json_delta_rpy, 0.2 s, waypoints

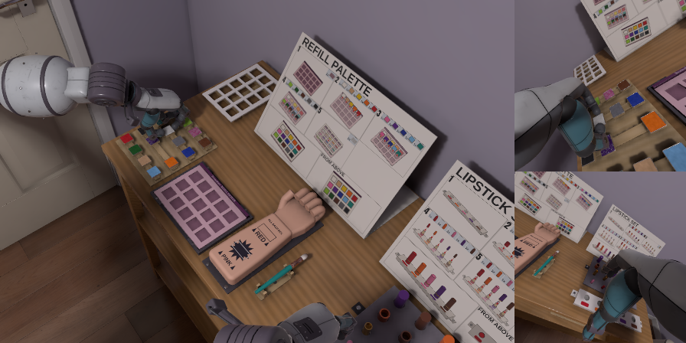R 626 -298 181, 0 0 -100, 100 0 0, 119, tips 21 -14 152, 30 130 154, 6 130 155. L 710 401 19, -1 0 -100, -100 -9 1, 10, tips 24 -35 133, 26 -78 135, 8 -53 90. Camera 402 -493 1083, 33 49 -81, 83 -55 0

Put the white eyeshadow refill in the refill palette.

{"right": {"position": {"x": 0.0, "y": -0.2, "z": 0.2}}, "left": {"position": {"x": -0.2, "y": -8.1, "z": 11.3}, "rotation": {"roll": 0.3, "pitch": -0.7, "yaw": 0.0}, "grip": 0.00, "thumb": {"thumb_x": 0.0, "thumb_y": -2.5, "thumb_z": -1.1}, "index": {"index_x": 0.1, "index_y": 4.3, "index_z": -1.0}, "middle": {"middle_x": 1.0, "middle_y": -0.1, "middle_z": -4.1}}}
